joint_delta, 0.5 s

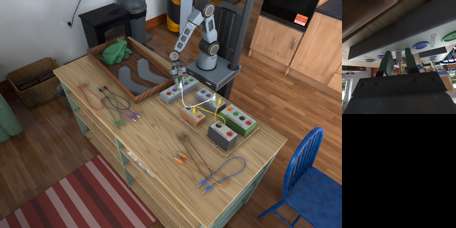R joints 10 10 136 51 39 -118, 401 30 83, 20 46 -87, -91 41 0, 30. Torso joints 478. Base. Camera 1367 851 1171, -49 -46 -74, -69 72 1

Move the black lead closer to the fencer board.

R508461424337559622488 B500500500
